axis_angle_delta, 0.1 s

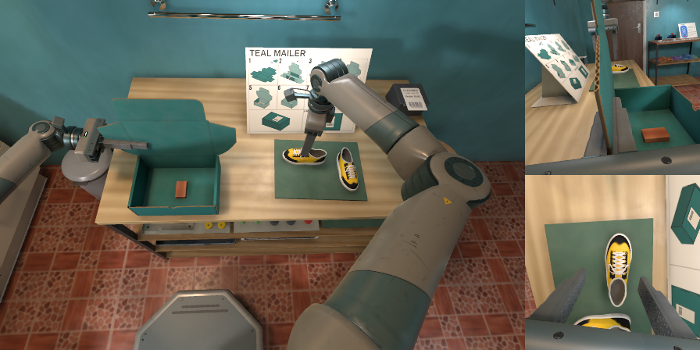R 664 -411 136, -1 1 -100, 97 -25 -1, 80. L 645 93 153, -1 -99 -15, -100 0 5, 2. Base. Camera 190 -222 830, 45 -5 -89, -3 -100 4

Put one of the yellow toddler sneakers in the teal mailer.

right position: 1.0 -2.5 -2.3; rotation: -0.09 -0.10 0.99 6.6
left position: 0.0 0.0 0.0; rotation: -0.86 0.50 -0.09 0.3; gripper: 0.0
base: 0.0 0.0 0.0
